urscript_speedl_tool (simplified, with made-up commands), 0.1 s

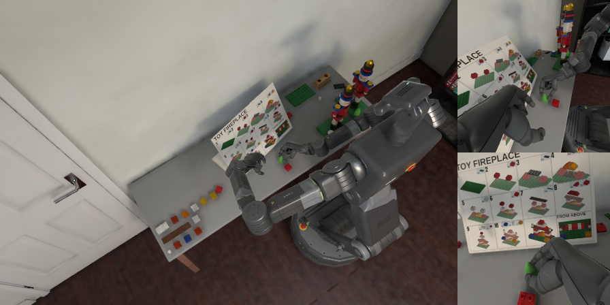R 151 1646 794, -61 71 -35, -50 0 87, 9, tips 15 28 124, 15 62 125, 7 44 64, -10 41 57, -22 41 51. L 43 1500 676, 47 88 -9, -20 0 -98, 31, tips 15 -15 125, 15 -78 126, 6 -44 74, -10 -40 66, -21 -40 59. Base. Camera 1684, -7 89 45, 100 8 0

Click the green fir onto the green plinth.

right: speedl(in_tool([-0.091, -0.055, -0.178, 0.15, 0.00, -0.14]), a=5)
right: rq_move(255)
right: set_thumb([0.000, 0.000, 0.000])
right: set_index([0.000, 0.000, 0.000])
right: set_middle([0.000, 0.000, 0.000])
right: set_ring([0.000, 0.000, 0.000])
right: set_little([0.000, 0.000, 0.000])
left: speedl(in_tool([0.000, 0.000, 0.000, 0.00, 0.00, 0.00]), a=5)
left: rq_move(175)
left: set_thumb([0.000, 0.000, 0.000])
left: set_index([0.000, 0.000, 0.000])
left: set_middle([0.000, 0.000, 0.000])
left: set_ring([0.000, 0.000, 0.000])
left: set_little([0.000, 0.000, 0.000])
set_base([0.000, 0.000, 0.00])
